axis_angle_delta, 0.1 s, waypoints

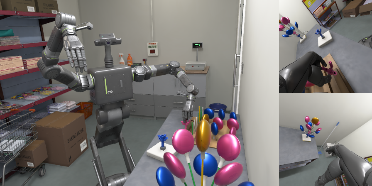R 518 -321 1409, -1 0 -100, 100 0 -1, 96, tips 15 -12 123, 21 106 124, 4 106 125, -13 107 122, -28 104 102. L 328 422 911, 0 0 -100, -53 85 0, 17, tips 15 -24 124, 15 -69 125, 6 -43 74, -10 -40 66, -21 -40 59. Base. Camera 1467 -534 1547, -85 44 -28, 47 88 -6

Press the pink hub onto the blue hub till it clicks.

right position: 0.1 0.0 0.0; rotation: -0.47 -0.88 -0.09 0.2
left position: 0.0 0.0 -2.1; rotation: 0.18 -0.17 -0.97 0.6; gripper: 1.8; thumb: 0.0 0.0 0.0; index: -0.1 -0.1 0.0; middle: -0.1 0.0 0.0; ring: 0.0 0.0 0.0; little: 0.0 0.0 -0.1
base: 0.0 0.0 0.0
